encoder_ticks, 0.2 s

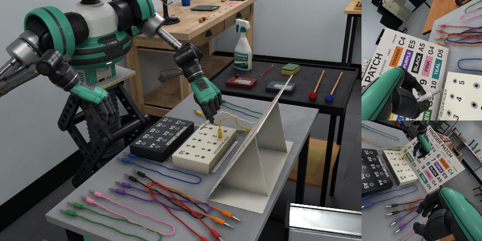R joints -12 62 29 130 85 -79 -15, 369 -298 1043, -1 0 -100, 74 67 0, 18, tips 15 30 124, 21 63 125, 4 63 125, -12 64 122, -27 66 109. L joints 51 17 -52 96 21 -82 19, 548 8 963, 14 21 -97, -87 50 -2, 3, tips 16 -34 125, 16 -58 125, 7 -45 62, -10 -43 56, -22 -42 51. Torso joints 312. Base. Camera 1226 -907 1550, -59 67 -46, 77 63 -7
1907,2759,2373,3525,3019,1148,1877,18,15,30,124,21,63,125,4,63,125,-12,64,122,-27,66,109,2624,2238,1455,3142,2286,1118,2268,3,16,-34,125,16,-58,125,7,-45,62,-10,-43,56,-22,-42,51,312,0,0,2048

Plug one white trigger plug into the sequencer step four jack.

1907,2758,2373,3525,3019,1148,1877,18,15,30,124,21,63,125,4,63,125,-12,64,122,-27,66,109,2650,2215,1388,3138,2194,1078,2273,0,17,-41,123,17,-52,124,7,-45,64,-11,-42,56,-21,-41,52,312,0,0,2048
